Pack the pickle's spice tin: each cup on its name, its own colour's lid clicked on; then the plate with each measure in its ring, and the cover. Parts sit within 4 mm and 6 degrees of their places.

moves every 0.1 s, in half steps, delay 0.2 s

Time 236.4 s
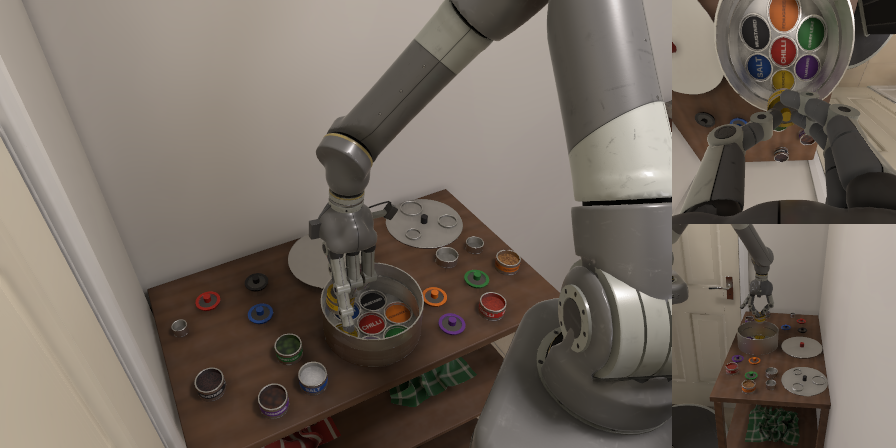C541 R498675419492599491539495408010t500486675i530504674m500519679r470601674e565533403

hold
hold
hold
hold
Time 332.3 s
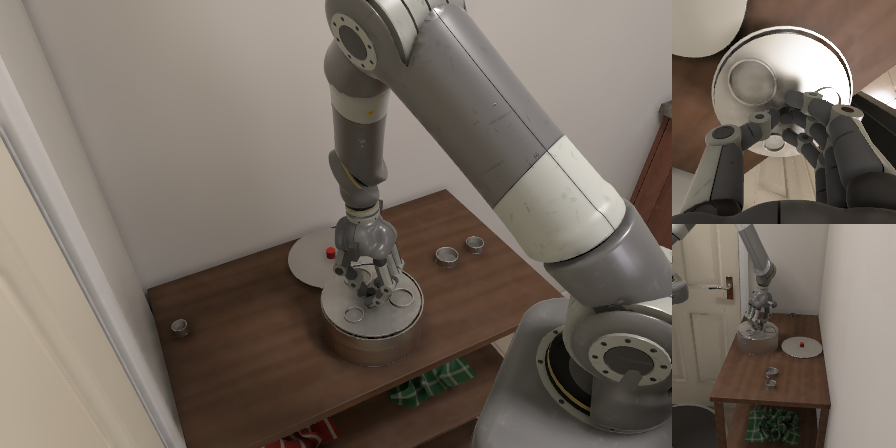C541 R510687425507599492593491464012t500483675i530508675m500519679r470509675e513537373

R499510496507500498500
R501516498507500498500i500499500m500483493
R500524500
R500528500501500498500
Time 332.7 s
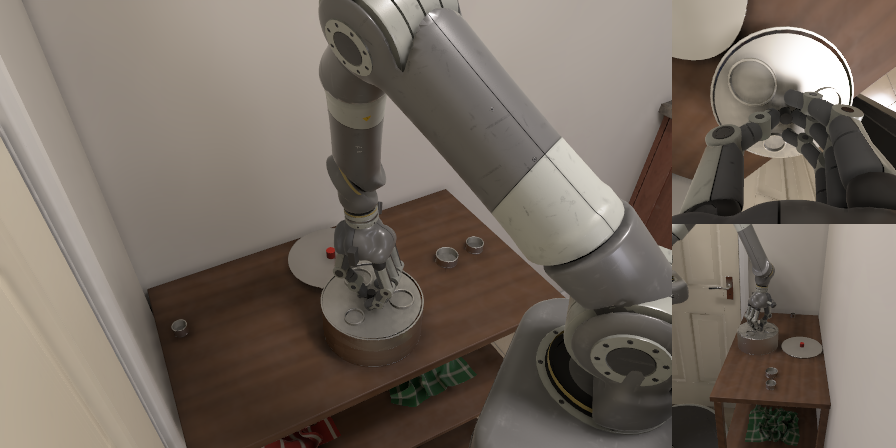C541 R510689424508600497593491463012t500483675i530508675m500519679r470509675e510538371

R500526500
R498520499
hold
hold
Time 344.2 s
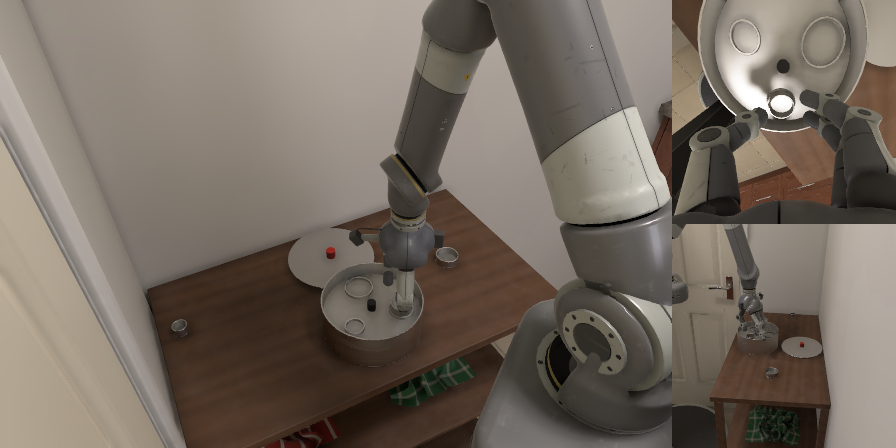C541 R529684427500600502503498600055t500462676i530534677m500540679r470608670e548525388

R565530598500446500500r500508494
R562538594500446500500r500504496
R561544592500448500500
R558546587500450500500r500502498e562558565
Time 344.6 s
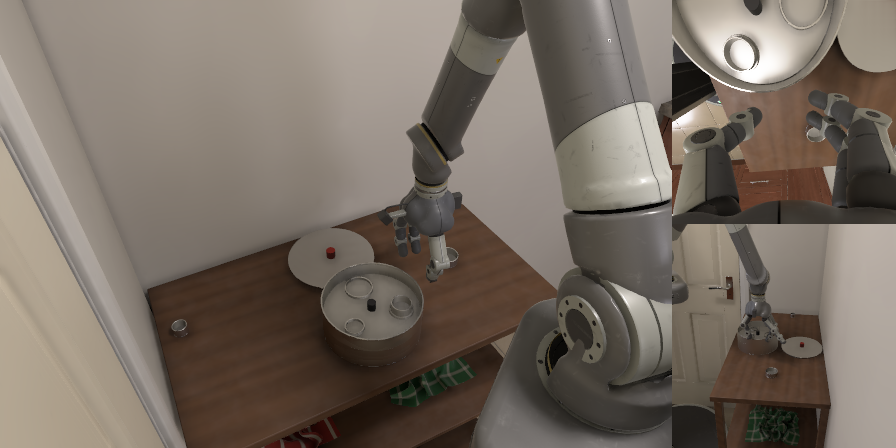C541 R543687448500600500464500593061t500457676i530540678m500542679r470624658e561534403

R550544575502458501500r500505496
R540538561502466501500
R528532542502474501500r500503497
R518524528502484501500
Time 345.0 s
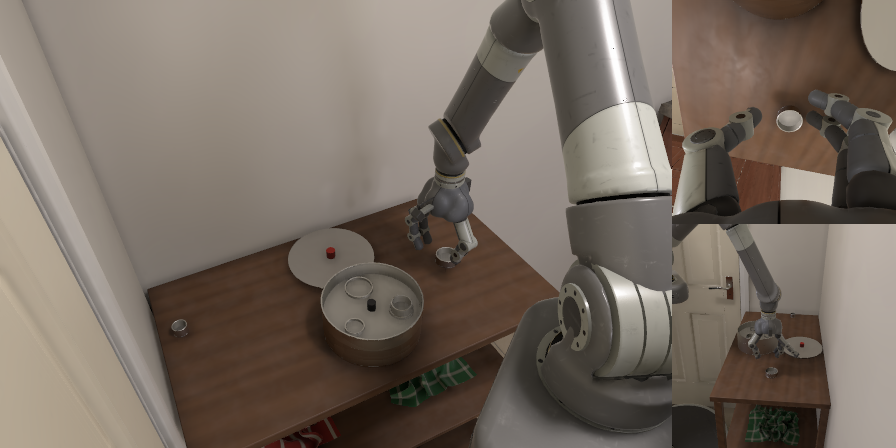C541 R555698467500600499431501573061t500457676i530540678m500541679r470624657e572546415

R510512514502492501500
hold
hold
hold
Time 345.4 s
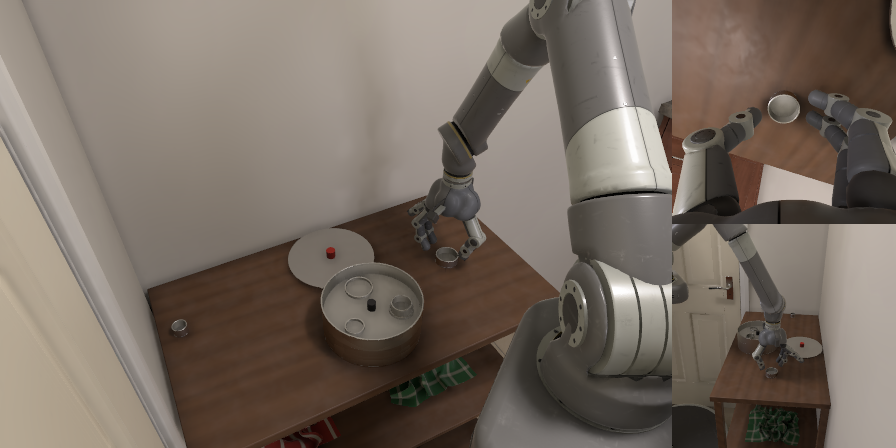C541 R558701471499600500425500567061t500457676i530540678m500541679r470625657e575550418

R497518501
R497534501
R498534499
R500524500501500498500t500504500i500496501m500495500
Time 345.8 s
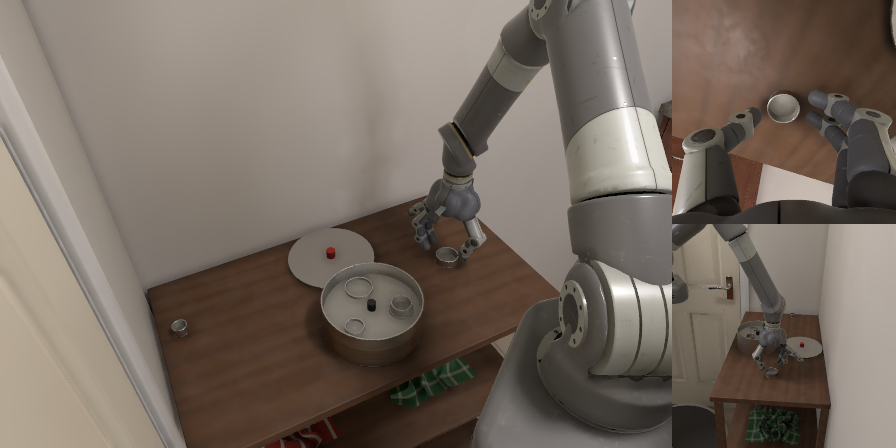C541 R558705471500600500426500567061t500457676i530540678m500541679r470625657e575553420

R501514498t500505500m500494500
Rt500505500i500495500m500494499
Rt500505500i500495500m500494500
R500500500t500505500i500495500m500495500
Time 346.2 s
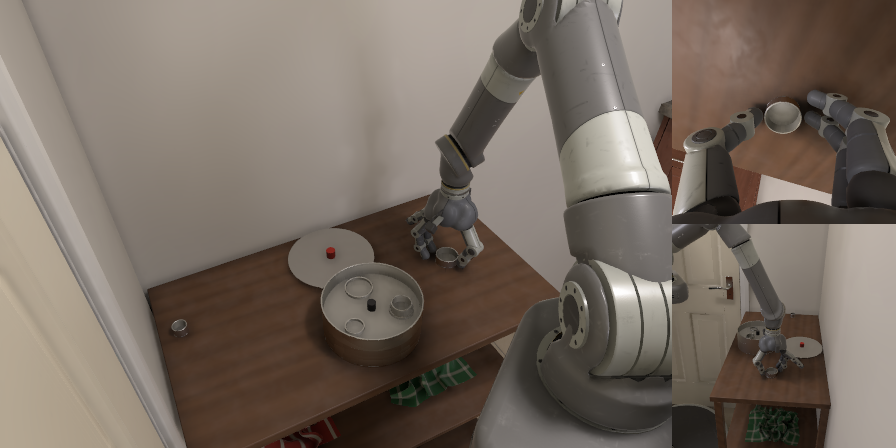C541 R558708471500600500426500567053t500460676i530537678m500537679r470625657e573555421

Rt500504499i500497499m500497499r500499501
R500496500t500511497i500493498m500491497r500493506
R498480499t500518495i500489497m500486496
R495458496500498500500t500518495i500489497m500484496r500492506
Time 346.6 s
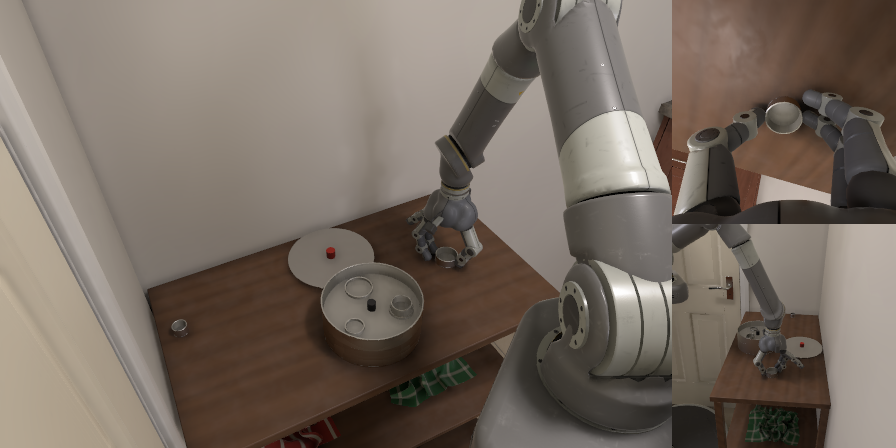C541 R558708471500600500426500567048t500463676i530532678m500535678r470624657e573555421

R476432485500484500500t500518495i500490498m500480495r500492506
R453416470503468499500t500515496i500495499r500492506
R428422453504452499500t500513497i500499500m500482496r500492505
R409438440505440498500t500510498i500503501m500484497r500492505
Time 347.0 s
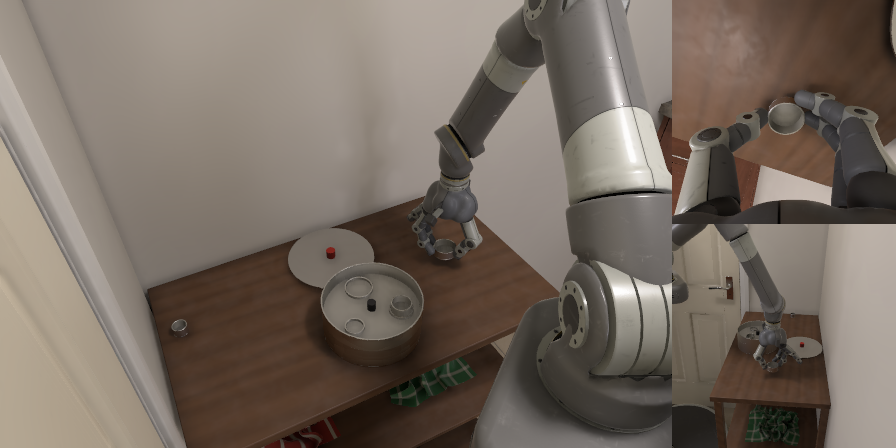C541 R554697469500600501420500560045t500468675i530520675m500537678r470614665e572544414

R398456434505432498500t500507499i500505502m500486498r500492505
R393468432504428499500t500505499i500506502m500488498r500492505
R393480432504428499500t500503499i500505501m500489498r500492505
R395488432504430501500t500502499i500505501m500491498r500494503
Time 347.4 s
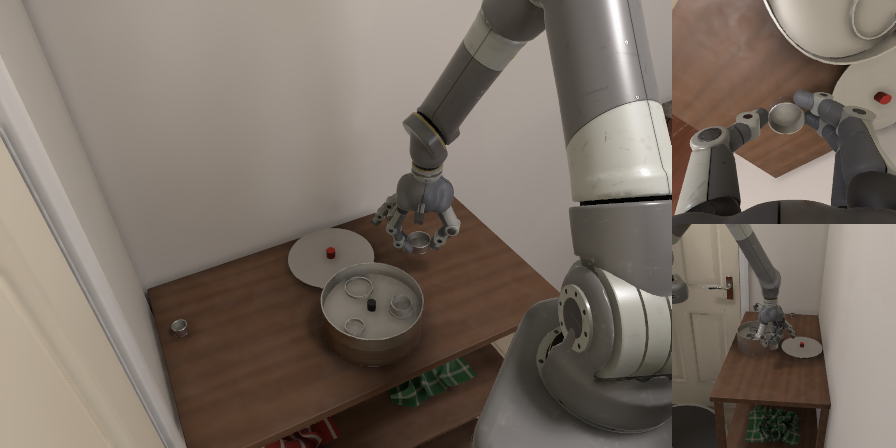C541 R531684454499600506400499510046t500467676i530523676m500537679r470603672e564534403

R405496438503436503500r500498501
R423502449503446503500t500506499i500501500m500488498
R446510466503464503500t500511498i500496499m500486497
R469518480501480503500t500515496i500493498m500483496r500499500
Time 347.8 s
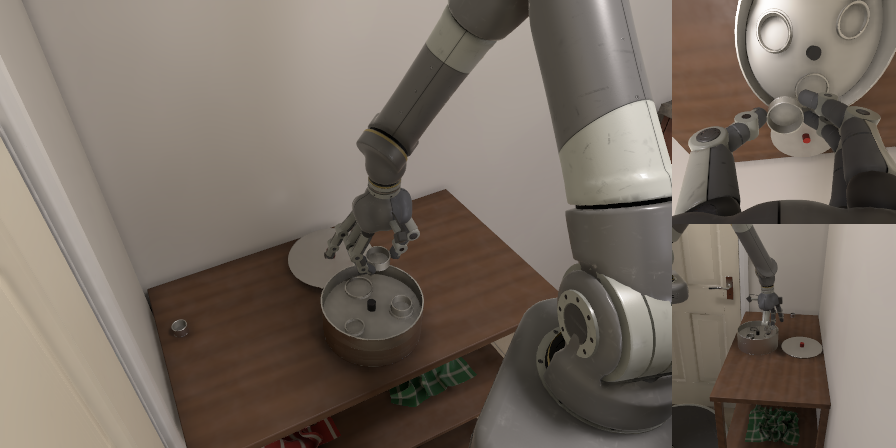C541 R512682442495600508406498466047t500465676i530528677m500536678r470598675e557532400

R486514493
R498504499500498500500t500512497i500497500m500485497r500498501
Rt500509498i500501501m500487497r500498501
Rt500506499i500504501m500488498r500497501
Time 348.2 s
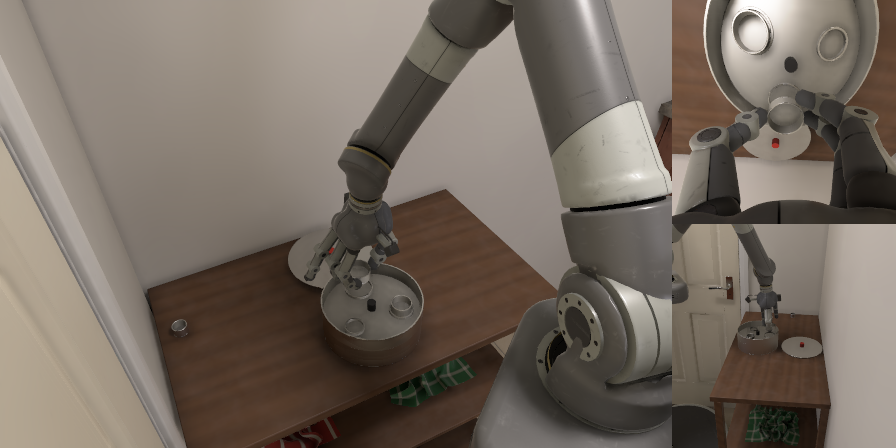C541 R506685438493599508412498453046t500467675i530522675m500536679r470597675e554533401

Rt500504499i500505501m500490498
Rt500503500i500505501m500491498r500500499
Rr500504498
Rt500505499i500501500m500489497
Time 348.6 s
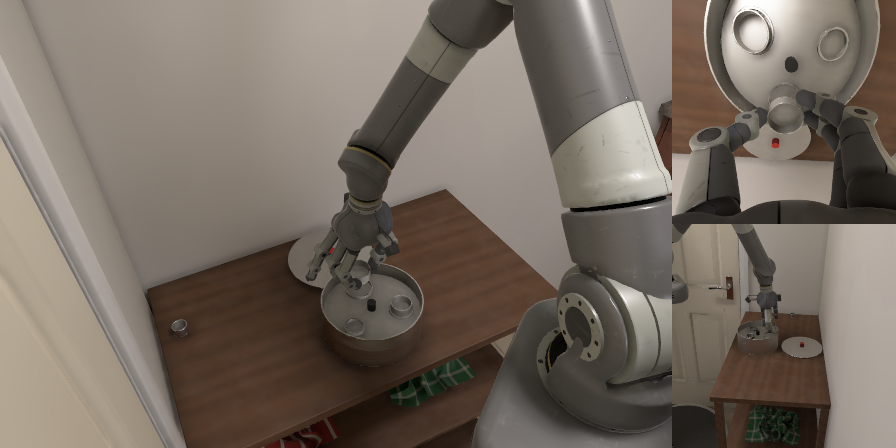C541 R506685438493599508412498453047t500466676i530526677m500536679r470594676e554533401

Rt500507499i500499500m500488498r500501500
Rt500508498i500498500m500488498
Rt500509498r500498501
Rt500508498m500490498r500498501
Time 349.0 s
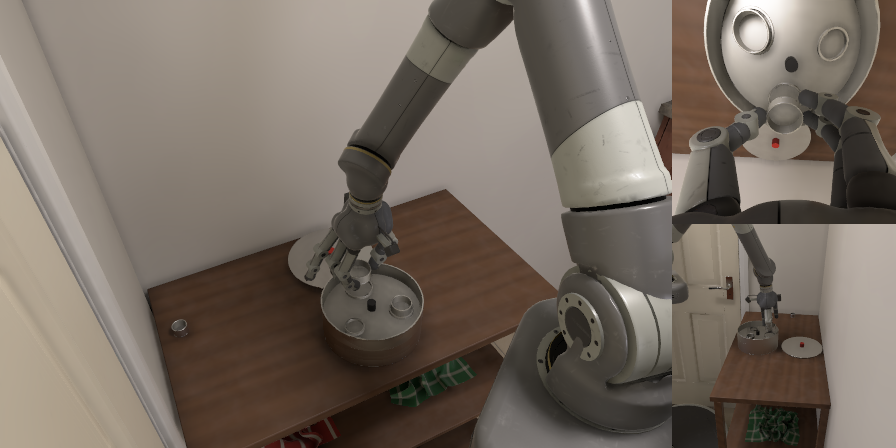C541 R506685438493599508412498453047t500465676i530527677m500535678r470597675e554533401

R500506500501500498500t500506499i500501500m500491498
R499520496502500494500t500505499i500502500
R498530493502502494500t500504499i500503500m500492498r500502499
R498532495r500505498
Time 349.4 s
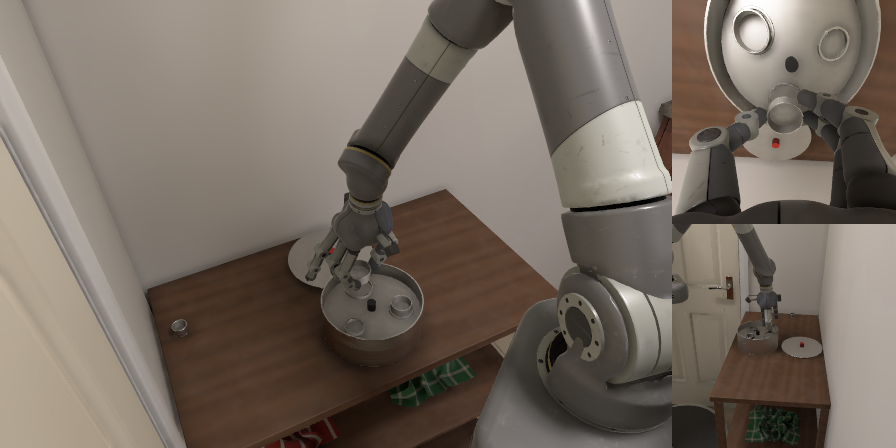C541 R506687438495599509412500453047t500465676i530526677m500535679r470595676e552534401

R501524498t500505499m500490498
R503514499t500508498i500498499m500489497r500502499
R501508498t500511497i500495499m500486497r500498501
R501504498499498497500t500512497i500495499r500497501
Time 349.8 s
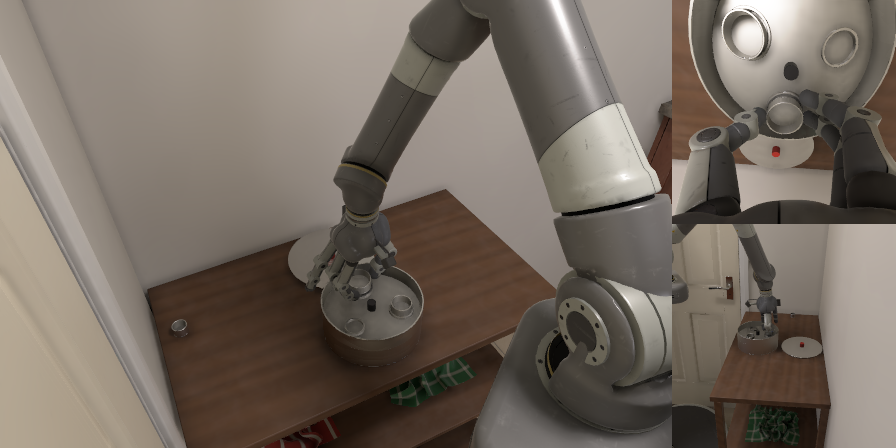C541 R506692437496599509411501454047t500465676i530528677m500535678r470600674e547537402

R502502501497500497500r500497501
R501502503491500495500t500510498m500487497r500497501e520514522
R499504504489500494500t500508498i500501500m500488497
R499508504489500496500t500506499i500502501m500489498
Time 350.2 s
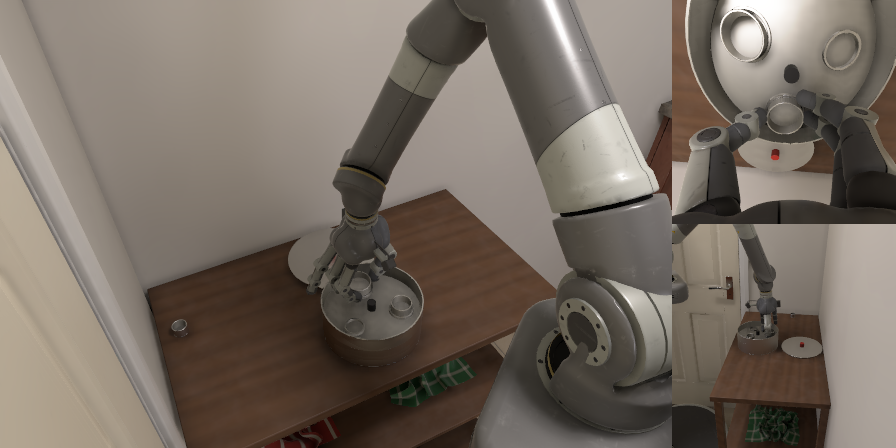C541 R506693437498600507412502453046t500466676i530523676m500536679r470596675e549539405

R497506501492500497500t500505499i500503501m500490498
R498504499496500499500t500505499i500503501r500499501
Rt500505499m500491498
Rm500491498r500501500
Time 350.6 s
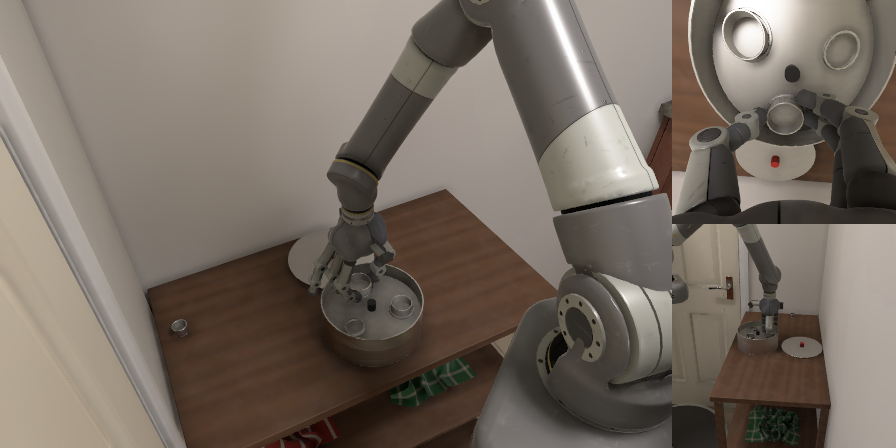C541 R506694437501600501412502453047t500465676i530525677m500535678r470595676e551542408

Rt500507499i500499500m500489498r500501500
Rt500504499i500499500m500495499r500500499
Rt500501500i500499500m500500501r500499500
R500500500500502500500t500498500i500502500m500502500
R497500501t500497500i500504500m500503500
R496484501499500502500t500496500i500505500m500503500
R498456499t500493500i500511501m500506500r500508496
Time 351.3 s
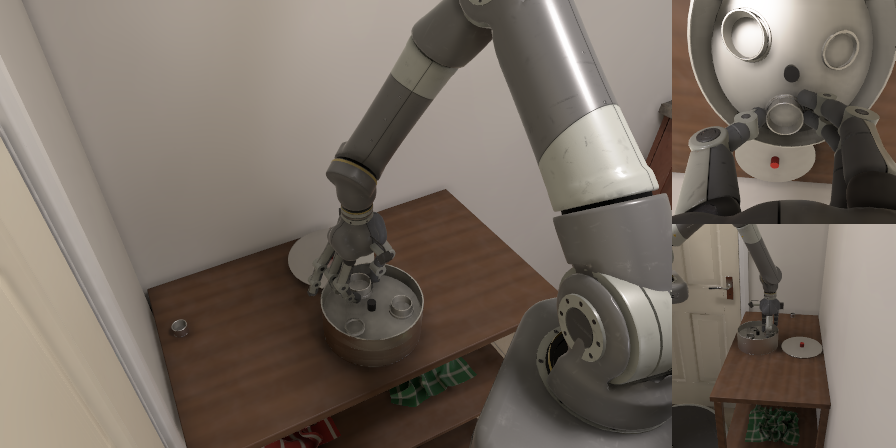C541 R506694438501600500411501454050t500464676i530527677m500537679r470595676e551542409

R474442495500488500500t500505500i500502501m500494500r500530481
R430452488502466501500t500505500m500494500
R391476484502448501500
R374500483502442501500t500502499i500499500m500498499
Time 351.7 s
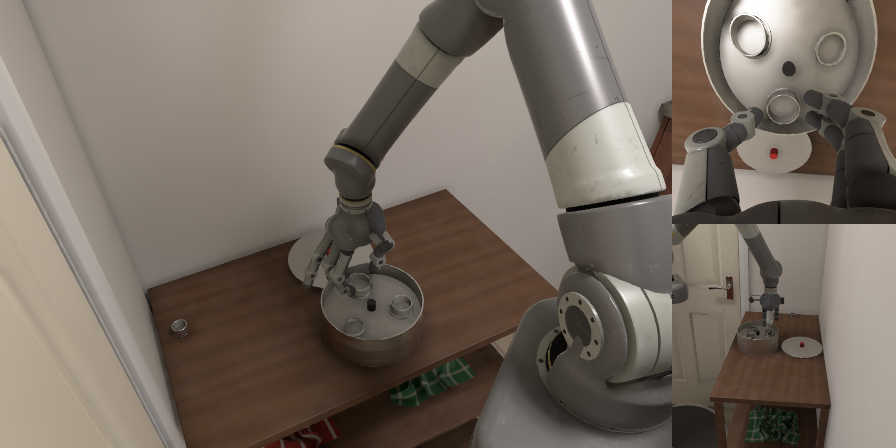C541 R501685437500600501415500447052t500462676i530534678m500537679r470614666e552538405

R375514483501442503500t500508498i500494499m500493498r500499500
R376520483501442503500t500502500i500499500m500497500r500500499
R376524483501440503500t500506499i500496499m500495499r500499500
R376528483501440504500t500498501i500502501m500501501r500503497
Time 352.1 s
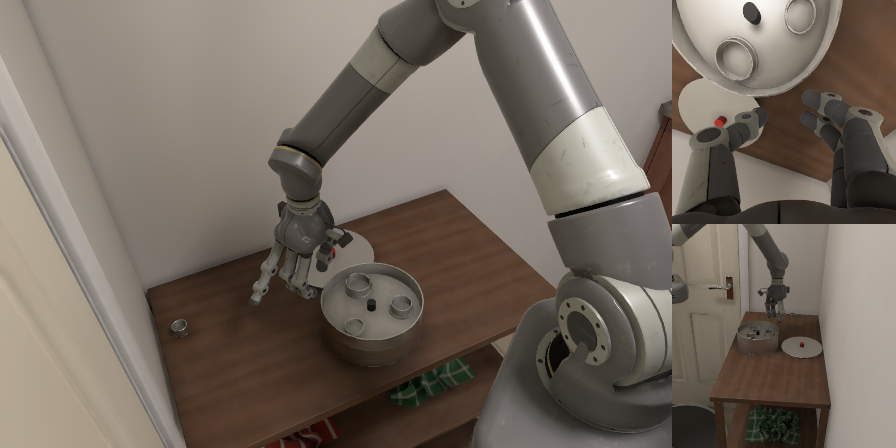C541 R471686433499600501451500413038t500469675i530529678m500530677r470621661e538547408

R376528483501442504500r500503497
R378530484502442505500r500506494
R376532483502442505500i500501500
R378532484501444504500
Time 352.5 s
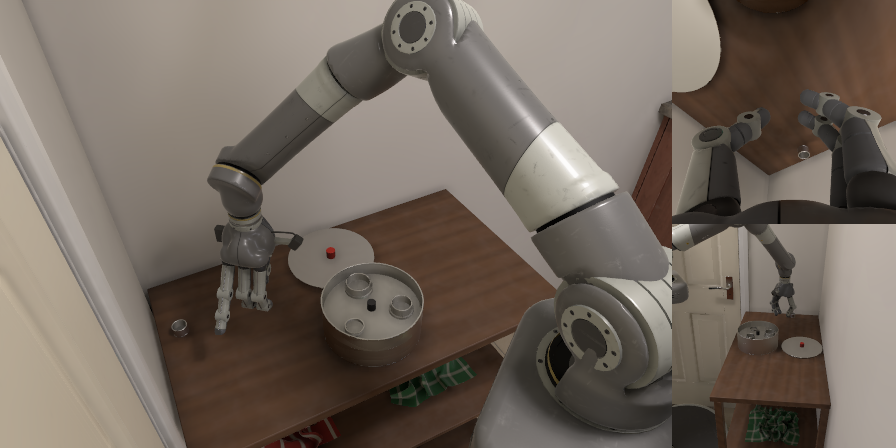C541 R447691429497600500489500401039t500468676i530530678m500531678r470618663e523564410

R388530485501446504500
R403528486501454504500
R423522489501464504500r500506495
R443514494501472504500
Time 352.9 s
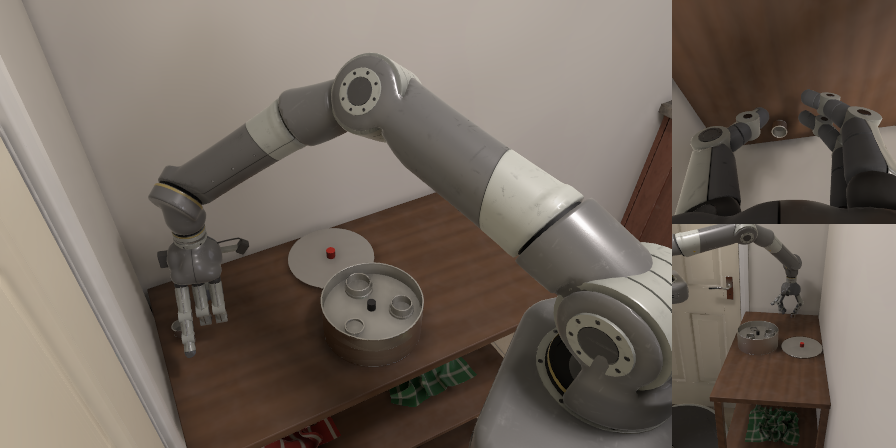C541 R421698426495600498530499405040t500467676i530530678m500531678r470619662e507584405

R467508499501484503500
R487502500501494503500
hold
hold
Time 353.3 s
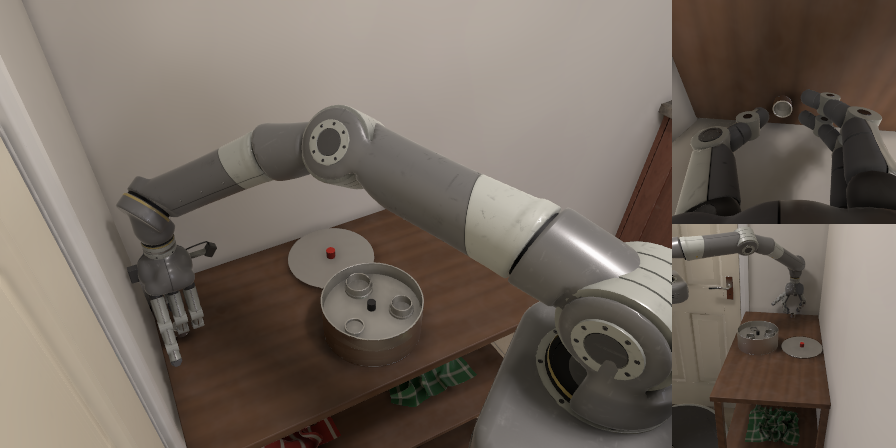C541 R410701424495600497547500412040t500467676i530531678m500531678r470624658e501592401

hold
R500520500
R500536500
R502536501
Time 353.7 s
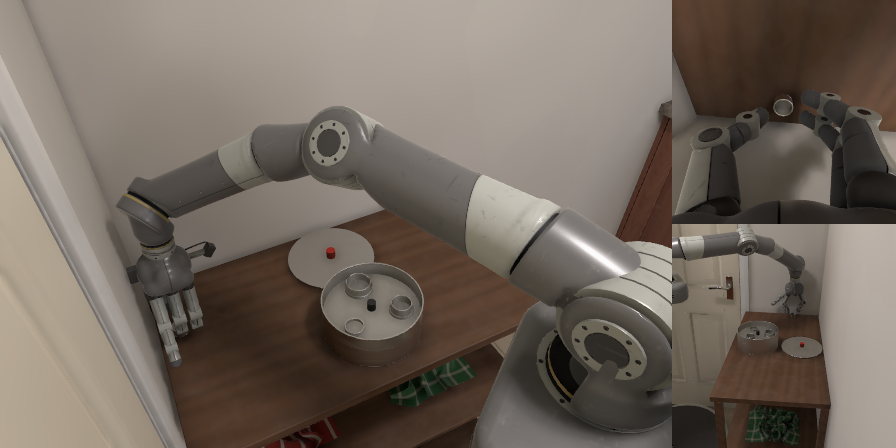C541 R410702424494600497547500412040t500467676i530531678m500531678r470625657e501593401

R500522500t500504500i500495500m500495500
R500512500t500505500m500494500
R500504500t500505500i500495500
R500502500t500505500i500495500m500494500
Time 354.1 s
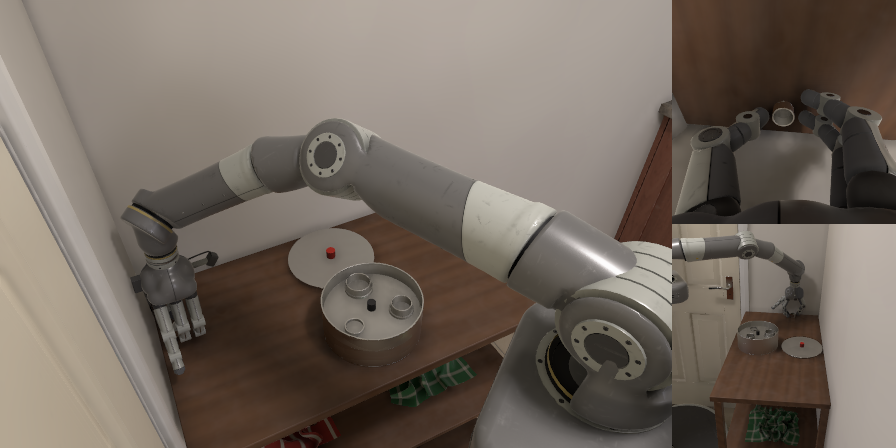C541 R410708424494600497547500412034t500469676i530527678m500527678r470625657e500597401

Rt500505500i500495500
Rt500503499i500498499m500497499
R500496500t500510497i500494498m500492497r500497503
R504482499t500516494i500489496m500486495r500493506
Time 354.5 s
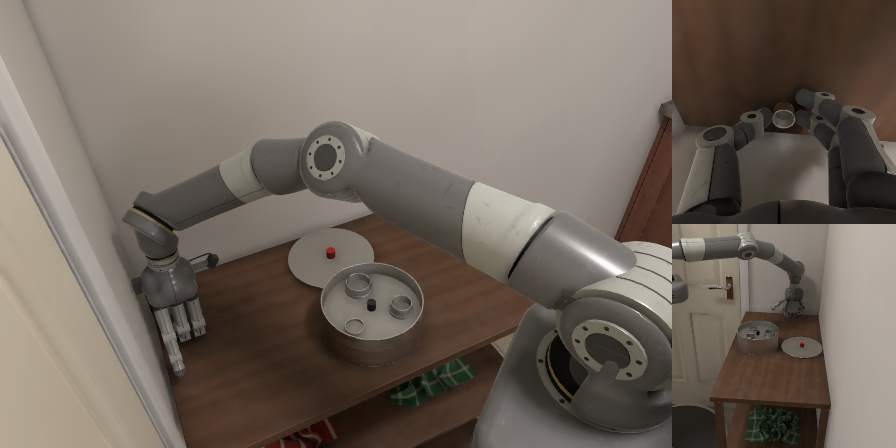C541 R410708424494600497547500412028t500473676i530522678m500525679r470625657e500597401

R513466498t500518493i500488496m500484494r500491508e519470518
R540458495497498501500t500517494i500490497m500481494r500492506e542442532
R568458493497496503500m500479493r500492506e560418541
R588458491497494503500t500514495r500494505e576414544
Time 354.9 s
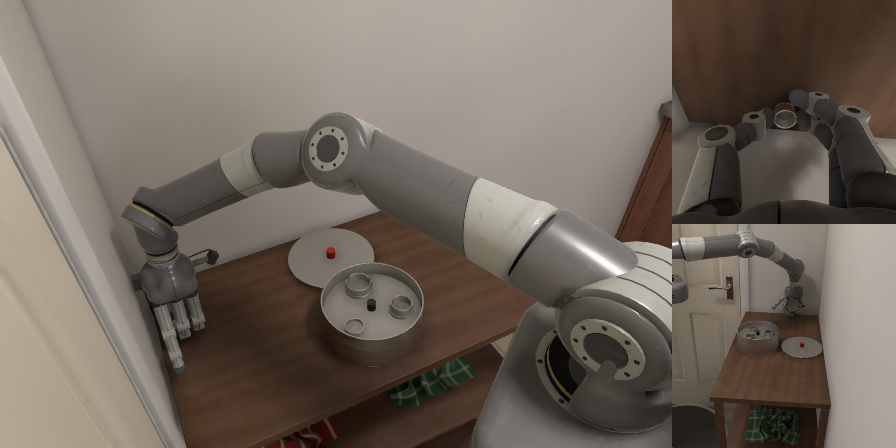C541 R413704424494600497547500412025t500477674i530512674m500526679r470618663e505589405

R605460487497494503500t500511496i500501500m500481494
R614462485495494502500t500508497i500504501m500484495r500499500
R621462484495494502500t500507498i500505502m500485496r500498501
R624464485495494502500r500495503
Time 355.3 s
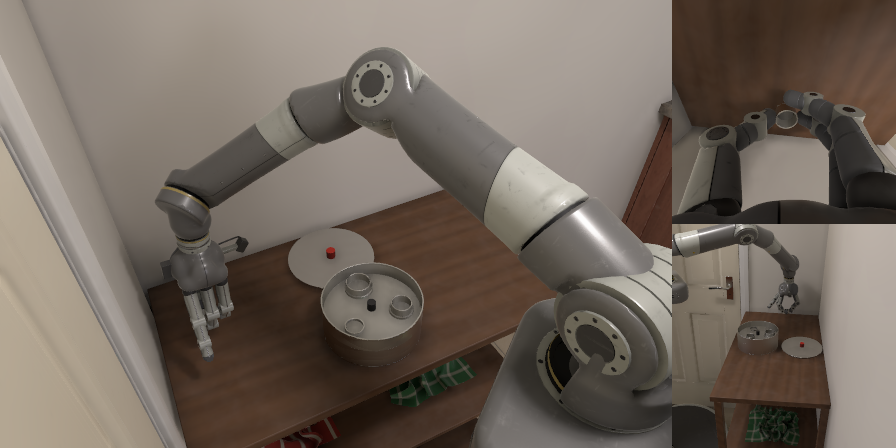C541 R433695421490599495551501414025t500478674i530509673m500527679r470608670e524569413

R624468485495492502500m500483495r500494503
R625470483495492502500
R625474483493492502500t500507498m500485495r500496502e607450502
R624476485493492502500i500501500m500486496r500495502e609458499
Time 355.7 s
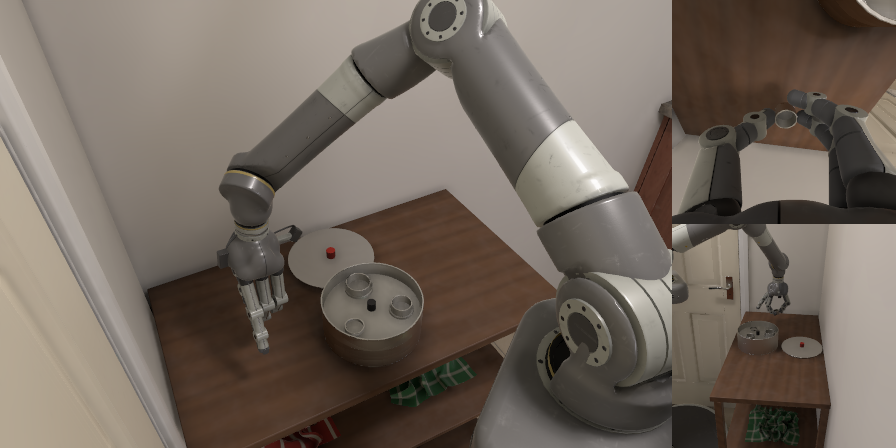C541 R460687418488599492555500417026t500477675i530513675m500526679r470603673e546553415

R624480487495494502500t500507498m500487496r500495502e607462492
R617486487495494502500t500506498i500502501r500496502
R603494486496494501500m500486495r500497501
R578506490496494501500
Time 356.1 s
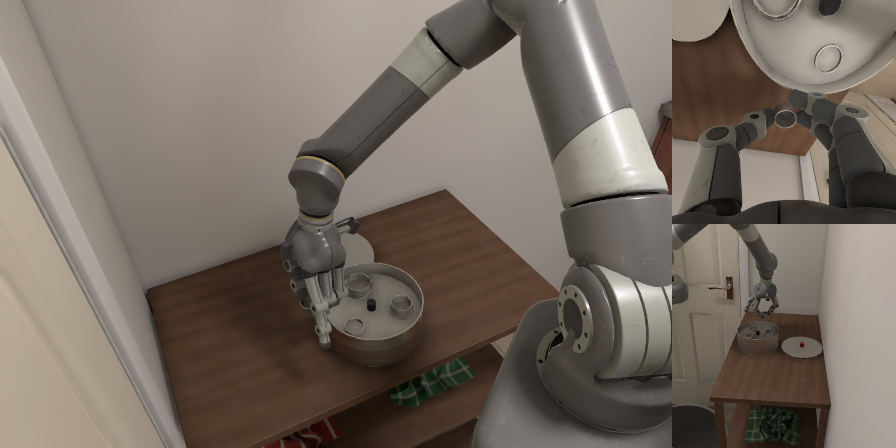C541 R487682415485598488559499419026t500477675i530514675m500526679r470597675e569544413

R546520495
R522522499t500508498i500499500m500486496
Rt500509497i500498499m500485495
R501502498t500510497
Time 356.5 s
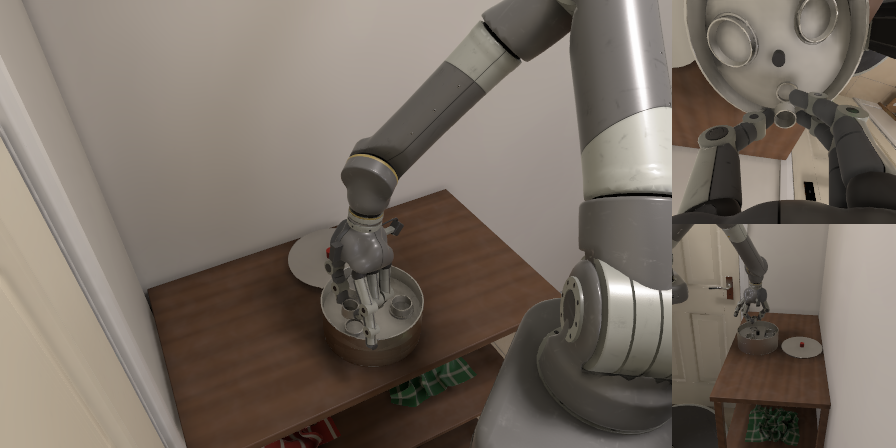C541 R502685413485598486562498421026t500476675i530515676m500525678r470594676e578543412

hold
Rt500509497m500485496
R499506502
R501520503499500497500
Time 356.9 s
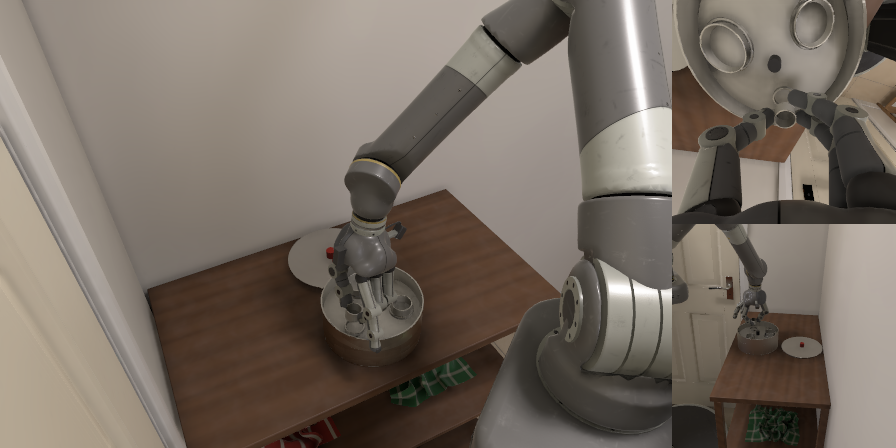C541 R502685412485598486562498421026t500476675i530513675m500525678r470594676e578543413

R504530501497500497500t500508498i500501501m500486496
R501530503m500487496
R499524502t500507498
R500516500t500506498i500501500m500488496
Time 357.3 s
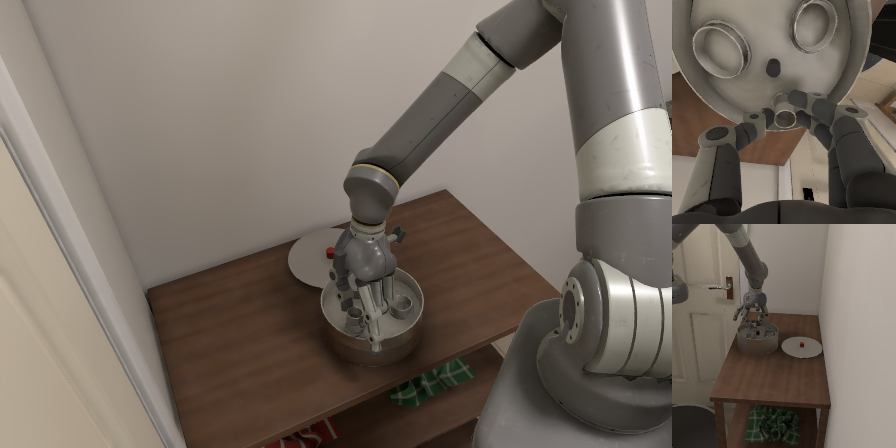C541 R503690413487598484562496421026t500476676i530514676m500525679r470594676e575547416

R502508501t500505498i500502500m500489496
R504504501503500499500t500505499m500490497
R503502499504500495500m500488497
R497502497508500490500t500509498i500499500m500487496
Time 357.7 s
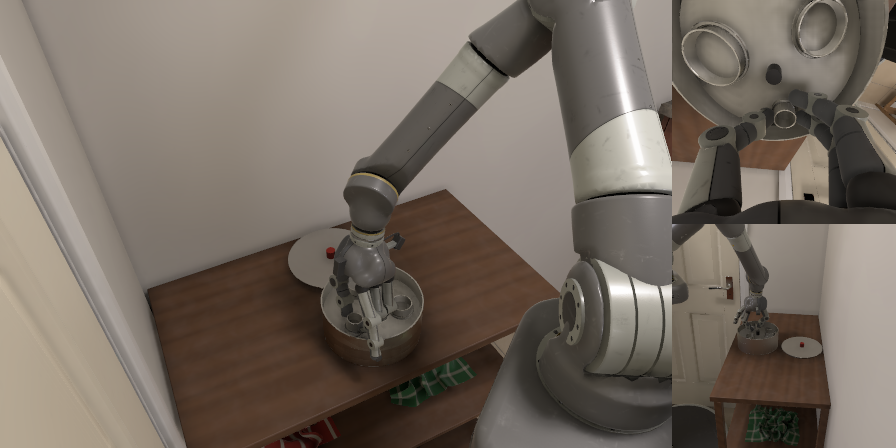C541 R503693413487598485562496421026t500475676i530515676m500525679r470594676e574548416

R495504496511500487500t500510497i500498500m500487496
R495506496511500487500
R496504499508500490500t500508498i500499500m500489497
R498502499t500506498i500502500m500490497
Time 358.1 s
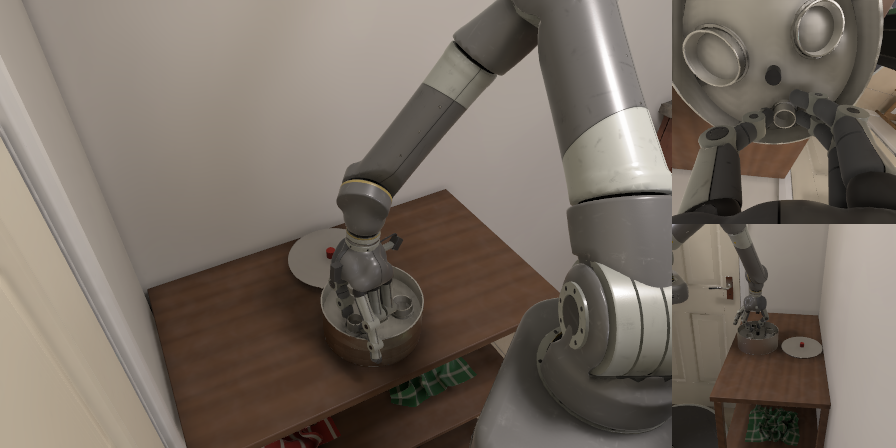C541 R503694413495600491561496421026t500475676i530514676m500525679r470594676e563545413

Rt500504499i500503501
Rt500503499i500503501m500491497r500502500
Rr500503499
R500502500t500502500m500495499r500501499
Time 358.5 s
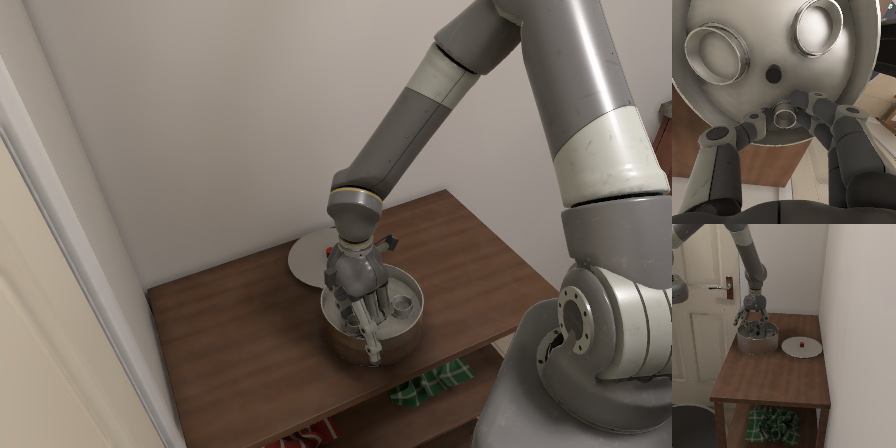C541 R502694413497600493561496421026t500475676i530516677m500525679r470595676e561544412

Rt500501500i500499499m500499500r500498500
Rt500499500i500500499m500502500
R501500496501500503500t500498500i500502500m500503500
R502486494503500503500t500496500i500504501m500504500
R501462498t500493500i500510501m500506500r500507497
R496450518502506501500t500499500i500505501m500498500r500511495
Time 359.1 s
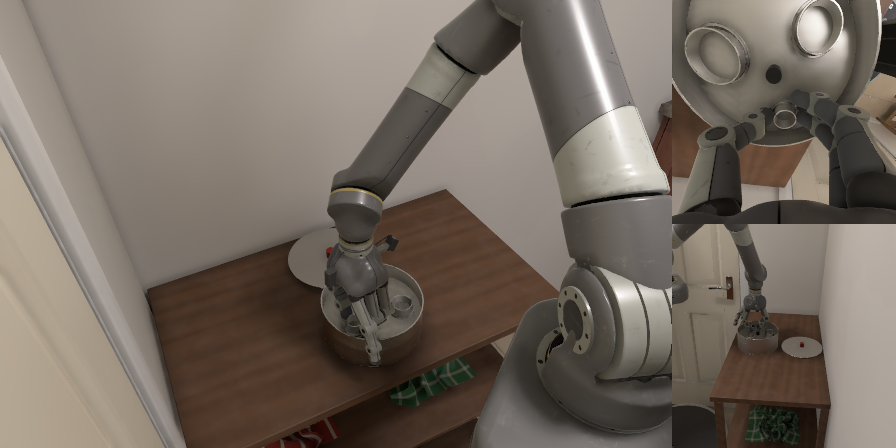C541 R503693412496600494561498421032t500472676i530518677m500528679r470594676e561542411

R490454558501516498500i500504500m500496499r500519490
R481464593501526498500t500503499i500501500r500519488
R478474609501530498500r500516489
R477484611501530496500i500501501r500510492
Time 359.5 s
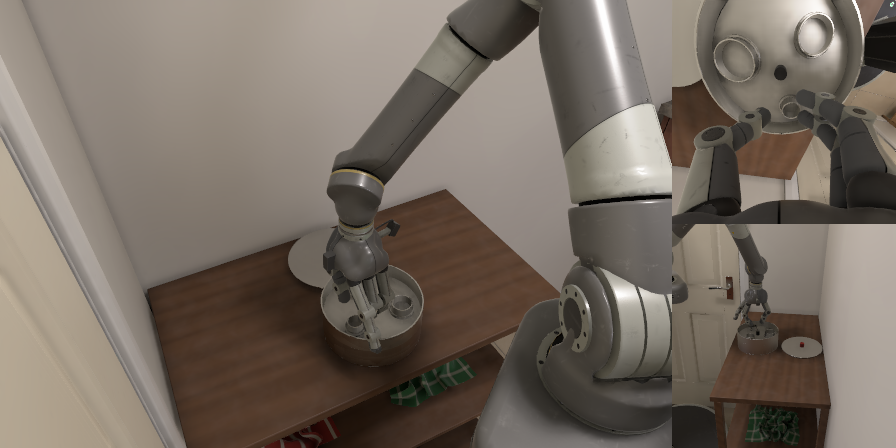C541 R501684421496600496555499416033t500471676i530524677m500527678r470610668e566540409

R477490613503530497500m500499500r500506495
R477500613503530497500r500503497
R478510613503532497500r500502498
R477522611503530497500
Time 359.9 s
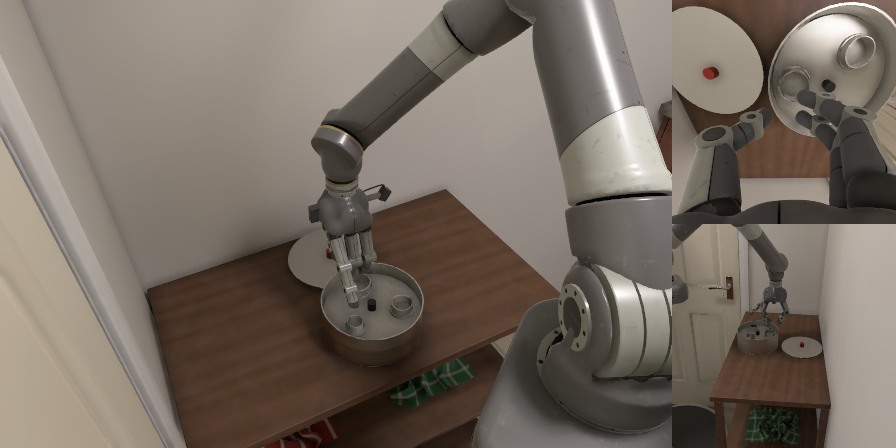C541 R496681445497600497533498406030t500472676i530525678m500526678r470623659e563547415

R478536603503528497500
R482550585505524498500e469572533
R487560559504516499500e477566528
R494560534502508501500
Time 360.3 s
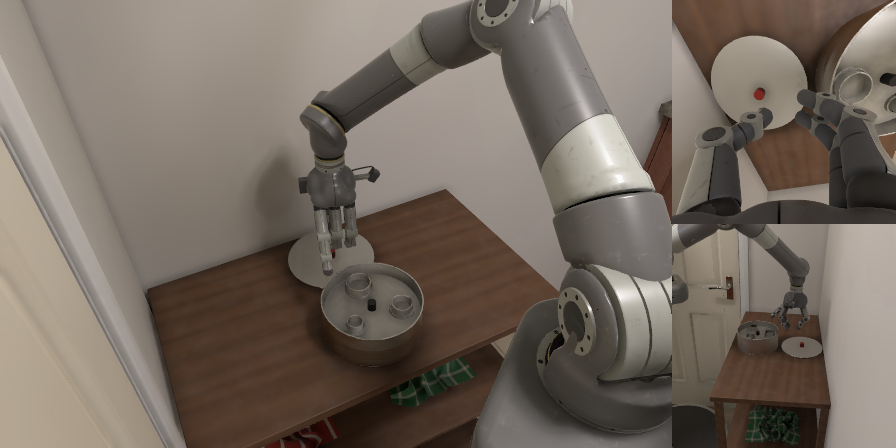C541 R491687469500600498511498401030t500472676i530525678m500526678r470624657e555562423

R496550516502504501500
R499532504
R498514499
hold
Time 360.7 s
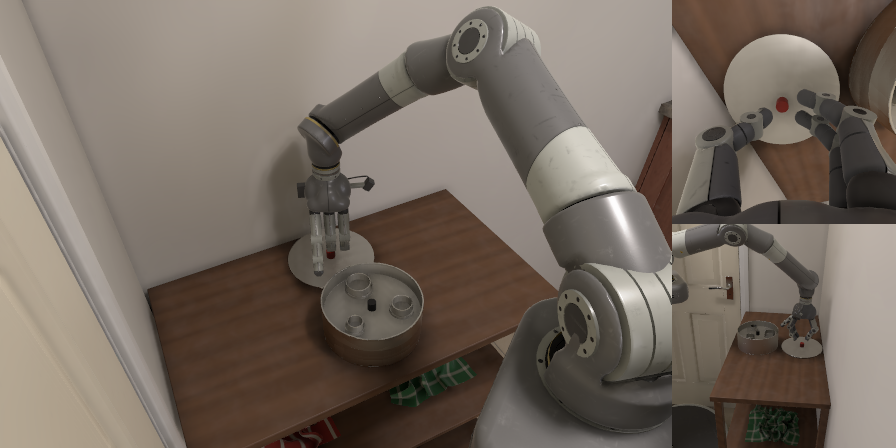C541 R490699476500600499505499400030t500472676i530525678m500526678r470624657e552572426

hold
hold
R500518500
R500534500
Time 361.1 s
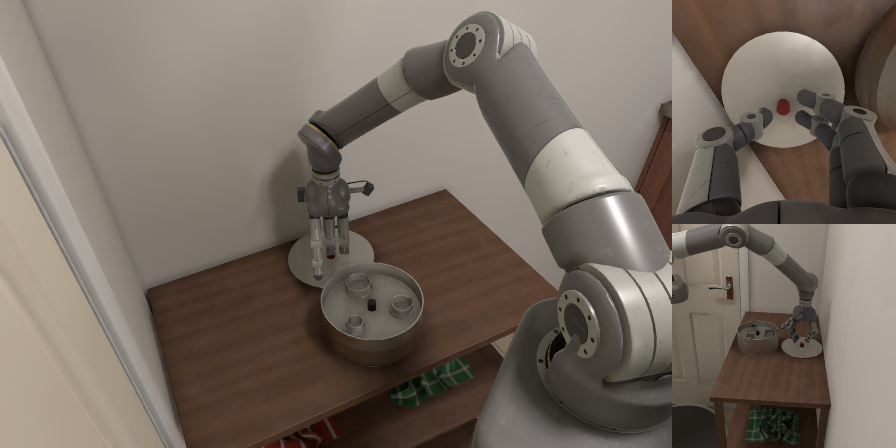C541 R490699476500600499505499400030t500472676i530525678m500526678r470624657e552572426

R500536500
R500524500t500503500i500496500m500496500
R501512498502500501500t500511500i500488500m500488500
R500504500t500511500i500488500m500488500
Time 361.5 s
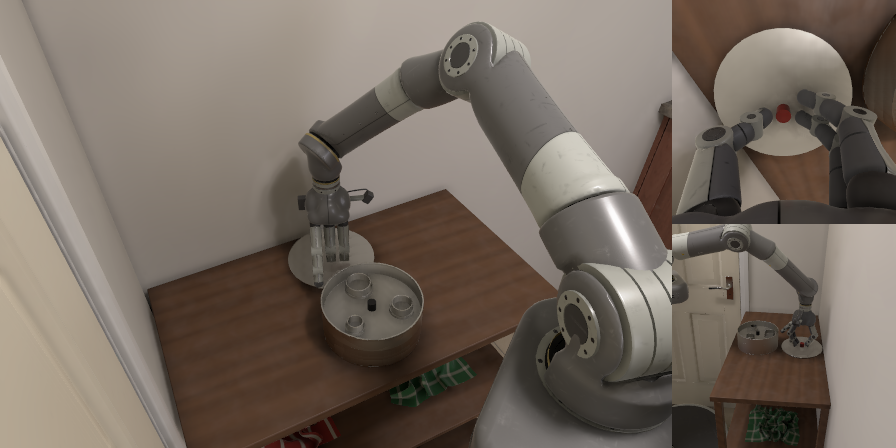C541 R490707476500600499505500400027t500474676i530523678m500524678r470624657e551576427

R500502500t500510500i500494500m500495500
Rt500502499i500499499m500496498
Rt500507497i500496498m500491496r500496504
Rt500512494i500492496m500485494r500493506
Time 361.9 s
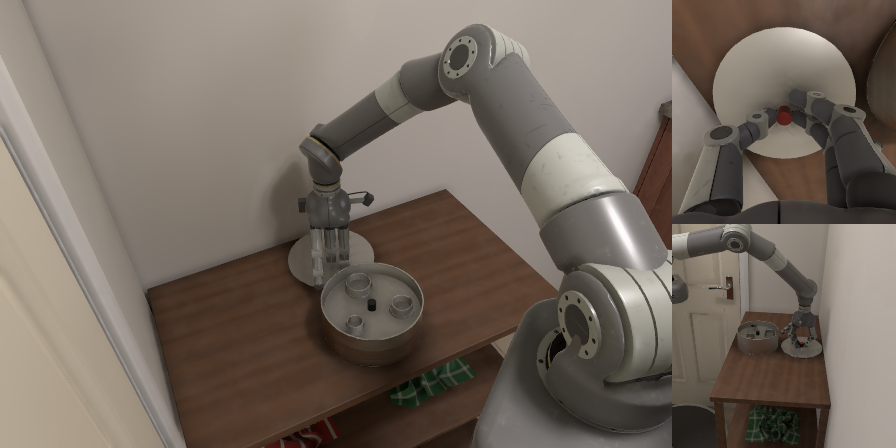C541 R490707476500600500505500400018t500479677i530515678m500521679r470624657e551576427

Rt500514494i500491496m500485494r500493506
R500498500t500514494i500493497m500484494r500492506
R500480500r500492506
R500456500t500513495r500492506
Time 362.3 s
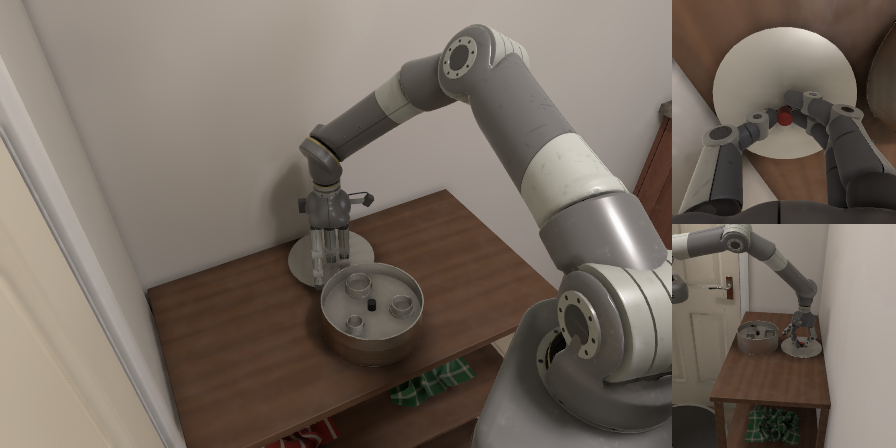C541 R490707476500600500505500400016t500480675i530506674m500520678r470617664e551576427

R500426500i500499500m500483494r500492505
R501404498m500482494r500492505
R501390496
R503386491r500494504
